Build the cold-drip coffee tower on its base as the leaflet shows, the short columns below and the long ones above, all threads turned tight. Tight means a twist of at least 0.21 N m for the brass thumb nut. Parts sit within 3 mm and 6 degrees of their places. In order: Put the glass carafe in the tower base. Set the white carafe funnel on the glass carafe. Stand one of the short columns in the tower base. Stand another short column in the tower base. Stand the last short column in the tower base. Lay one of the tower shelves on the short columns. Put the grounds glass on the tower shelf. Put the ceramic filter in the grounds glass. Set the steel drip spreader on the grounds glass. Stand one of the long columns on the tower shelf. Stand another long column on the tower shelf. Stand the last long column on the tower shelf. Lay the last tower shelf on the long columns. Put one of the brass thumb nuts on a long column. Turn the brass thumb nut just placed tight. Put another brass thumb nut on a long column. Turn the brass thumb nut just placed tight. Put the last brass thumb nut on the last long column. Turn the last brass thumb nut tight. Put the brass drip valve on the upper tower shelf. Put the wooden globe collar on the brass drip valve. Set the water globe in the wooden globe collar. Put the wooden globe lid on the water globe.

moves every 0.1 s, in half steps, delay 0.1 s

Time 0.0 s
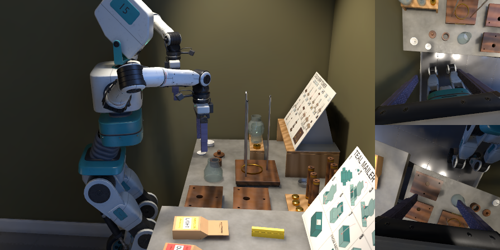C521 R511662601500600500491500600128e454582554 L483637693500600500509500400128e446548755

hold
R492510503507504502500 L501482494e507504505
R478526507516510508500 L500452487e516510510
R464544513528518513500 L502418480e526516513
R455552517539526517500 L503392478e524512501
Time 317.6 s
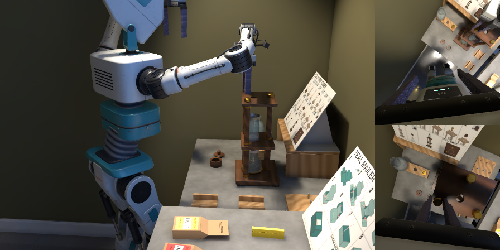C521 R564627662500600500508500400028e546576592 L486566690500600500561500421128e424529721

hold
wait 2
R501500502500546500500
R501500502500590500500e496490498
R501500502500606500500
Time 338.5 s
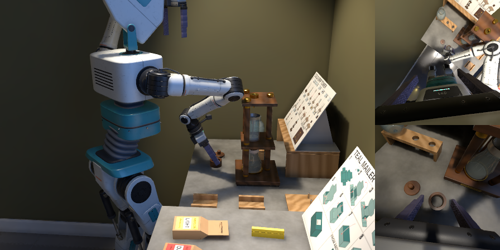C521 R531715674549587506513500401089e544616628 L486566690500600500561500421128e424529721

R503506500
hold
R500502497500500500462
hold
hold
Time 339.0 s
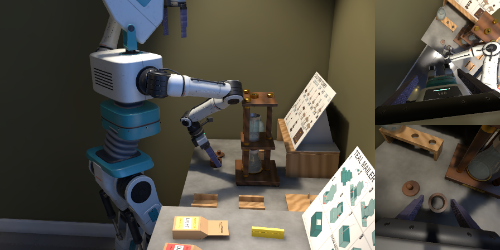C521 R532717675550586507514500401089e544616628 L485566690500600500561500421128e424529721

hold
hold
hold
hold
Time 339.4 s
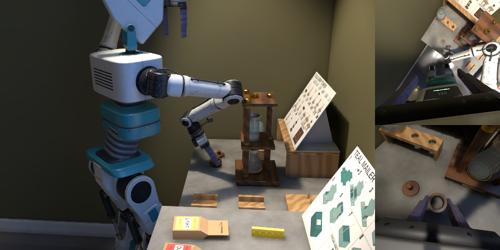C521 R532717675550586507514500401057e544616628 L485566690500600500561500421128e424529721

hold
R500470497500500500492
R502436496
R509404493
R516388488
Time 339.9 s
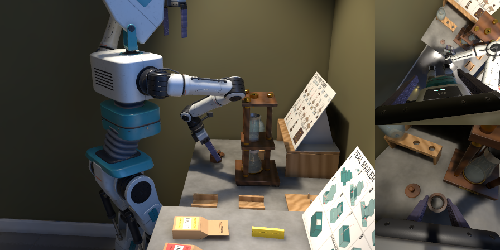C521 R533704674550586507514500401057e547608624 L486566690500600500561500421128e424529721

R519378488
R522376485
R520374484e503414449
R520374484e498416443
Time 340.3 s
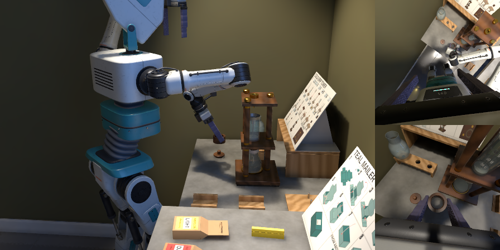C521 R537678671550587507514501401057e549591613 L486566690500600500561500421128e424529721

R520374484498498501500e490424439
R520374484
R522374485
R523374484499500498500
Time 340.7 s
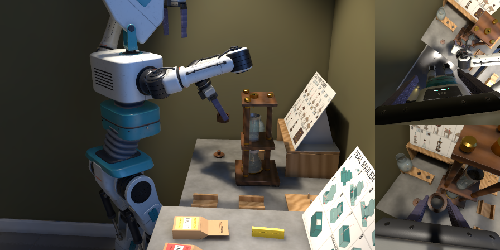C521 R541650667549587508515501401057e547576599 L486566690500600500561500421128e424529721

R526376482
R531378478
R542386469e477472442
R555398459e478484436
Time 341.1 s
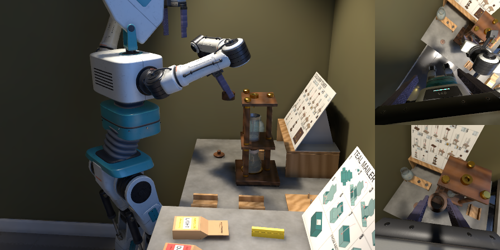C521 R548623662549587508515500401057e542568587 L486566690500600500561500421128e424529721

R569428448e484508431
R581460441e488528430
R581488441499500498500e489534437
R569504448
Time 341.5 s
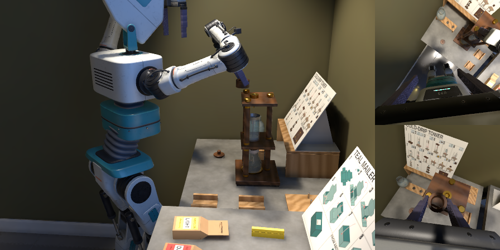C521 R564613650548587508516500401057e538573572 L486566690500600500561500421128e424529721

R547518466
R525528483
R509520495
hold
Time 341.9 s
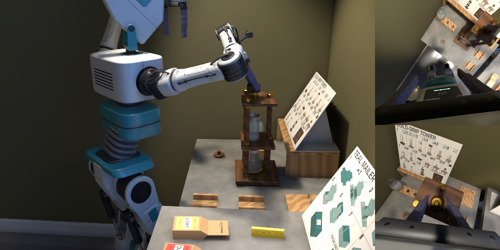C521 R571617645549587508516500401057e538578567 L486566690500600500561500421128e424529721

R500500500
hold
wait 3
R500500500502500499500
R500504500503500498500
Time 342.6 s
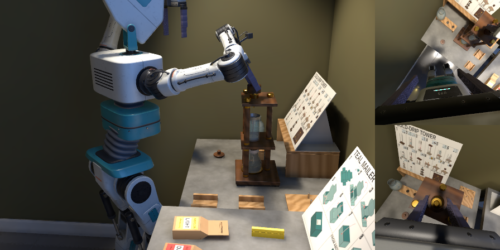C521 R571617645550587508516500401057e538578567 L486566690500600500561500421128e424529721

R502506499502500496500
R502510499
R501510502
R501510502
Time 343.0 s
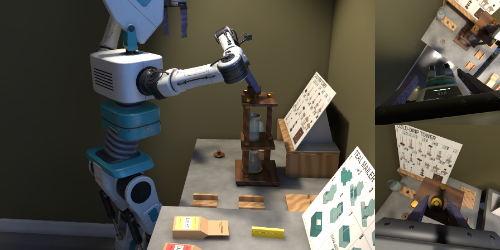C521 R571619645551586509516501401057e538579566 L486566690500600500561500421128e424529721

R498510501
R500512500
R500512500
R500510500
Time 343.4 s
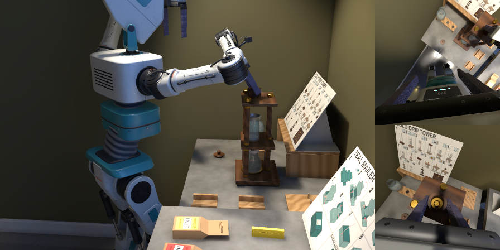C521 R571622645551586509516501401057e538580566 L486566690500600500561500421128e424529721

R500510500
R500510500
R500508500
hold
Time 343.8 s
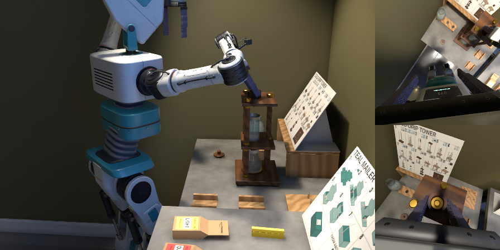C521 R571623645551585509516501401057e538580566 L486566690500600500561500421128e424529721

hold
R500500500
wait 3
R500500500500500500516
hold
hold
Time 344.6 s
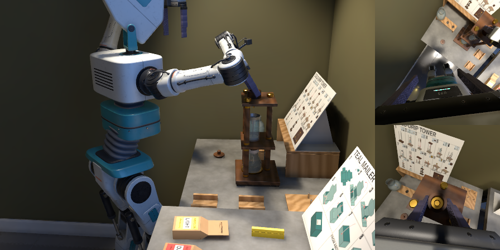C521 R571623645551586508516501401068e538580566 L486566690500600500561500421128e424529721

hold
hold
hold
R489478499
R478456497
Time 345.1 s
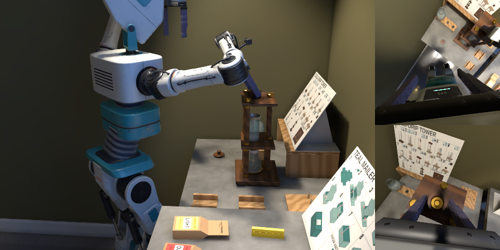C521 R570622645551586509516501401073e538580566 L486566690500600500561500421128e424529721

R476454509
R485466530
R500484561502498499500
R514502588500496497500
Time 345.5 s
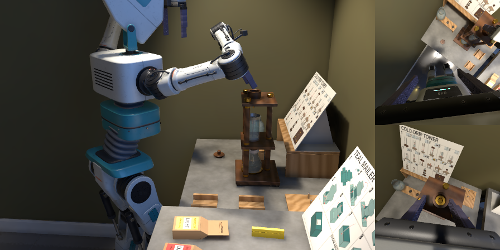C521 R567614652551585509516501401073e539574573 L486566690500600500561500421128e424529720

R520512609501494494500e521470591
R521516621504492492500e517476596
R521526621504490489500e514490596
R522540618504490489510e513502594
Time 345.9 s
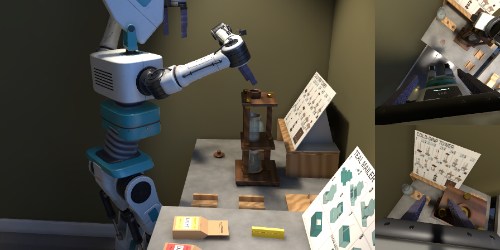C521 R572618676555583512521501402073e544570594 L486566690500600500561500421128e424529720

R522554612504490492500
R520566606504490492500
R518576598504490489500
R516584592504490489500
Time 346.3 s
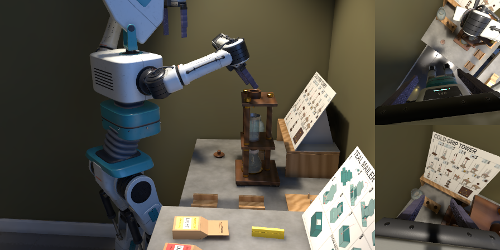C521 R576632700559579517528500404083e545574613 L486566690500600500561500421128e424529721

R517590586504490489500
R517594583504490489500e495548568
R516594582504490489500e491554566
R515594580505490491500e486558567
